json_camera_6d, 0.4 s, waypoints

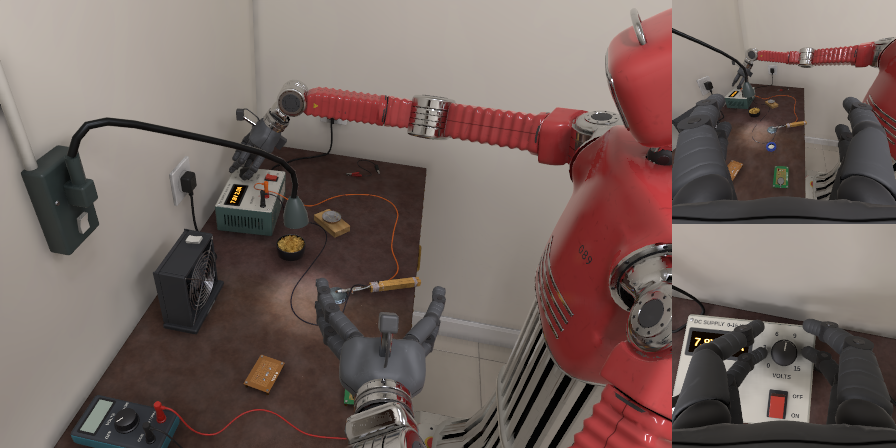R -248 -151 1293, -62 63 47, -2 -61 79, 42, tips 19 -29 146, 18 29 147, -18 29 147, -18 -29 147. L 55 100 636, 5 -52 85, 100 7 -1, 126, tips 18 74 147, 18 -74 147, -18 -74 147, -18 74 147. Camera 1553, 6 -79 -61
{"right": {"position": [-0.248, -0.151, 1.293], "rotation": [-0.785, -0.478, -0.394, -0.025, -0.611, 0.791], "gripper": 0.042, "thumb": [0.019, -0.029, 0.146], "index": [0.018, 0.029, 0.147], "middle": [-0.018, 0.029, 0.147], "ring": [-0.018, -0.029, 0.147]}, "left": {"position": [0.055, 0.100, 0.636], "rotation": [0.054, -0.850, -0.525, 0.997, 0.071, -0.011], "gripper": 0.126, "thumb": [0.018, 0.074, 0.147], "index": [0.018, -0.074, 0.147], "middle": [-0.018, -0.074, 0.147], "ring": [-0.018, 0.074, 0.147]}}

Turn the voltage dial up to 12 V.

{"right": {"position": [-0.248, -0.150, 1.291], "rotation": [-0.735, -0.344, -0.584, -0.307, -0.599, 0.740], "gripper": 0.042, "thumb": [0.019, -0.029, 0.146], "index": [0.018, 0.029, 0.147], "middle": [-0.018, 0.029, 0.147], "ring": [-0.018, -0.029, 0.147]}, "left": {"position": [0.055, 0.100, 0.636], "rotation": [0.055, -0.850, -0.525, 0.997, 0.071, -0.010], "gripper": 0.126, "thumb": [0.018, 0.074, 0.147], "index": [0.018, -0.074, 0.147], "middle": [-0.018, -0.074, 0.147], "ring": [-0.018, 0.074, 0.147]}}
